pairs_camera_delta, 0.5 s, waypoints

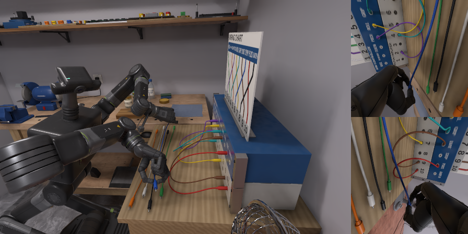R -63 216 586, 11 86 -50, 98 -2 17, 1, tips 18 35 106, 19 57 108, 6 46 62, -10 43 55, -22 42 50. L -25 23 1015, 22 20 96, -95 -17 25, 1, tips 18 -35 107, 19 -57 109, 7 -46 62, -11 -43 55, -22 -42 50. Base. Camera 513, -4 -91 -41

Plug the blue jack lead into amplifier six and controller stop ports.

R: position x=+3 y=-60 z=-9 rotation rx=-3.4 ry=-20.7 rz=-2.6 grip=-1 thumb thumb_x=+0 thumb_y=+8 thumb_z=-4 index index_x=+1 index_y=-8 index_z=-5 middle middle_x=+0 middle_y=-1 middle_z=+1 ring ring_x=+0 ring_y=+0 ring_z=+0 little little_x=+0 little_y=+0 little_z=+1 | L: position x=-2 y=-30 z=-73 rotation rx=+4.2 ry=+15.8 rz=+13.6 grip=-1 thumb thumb_x=+0 thumb_y=-9 thumb_z=-5 index index_x=+1 index_y=+9 index_z=-5 middle middle_x=+0 middle_y=+0 middle_z=+0 ring ring_x=+0 ring_y=+0 ring_z=-1 little little_x=+0 little_y=+0 little_z=+0 | base forward=+0 left=+0 turn_left=+0.0
